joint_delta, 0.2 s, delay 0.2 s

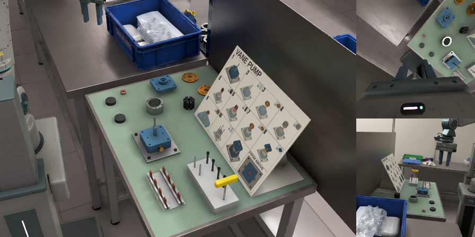R joints 15 8 -35 102 5 72 -15, 351 -308 333, 0 1 -100, -59 -80 -1, 40. Torso joints 509. Base. Camera -1018 -175 1047, 72 -23 -65, -30 -96 1

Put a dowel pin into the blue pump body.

R501501500500501500499500 B504500393
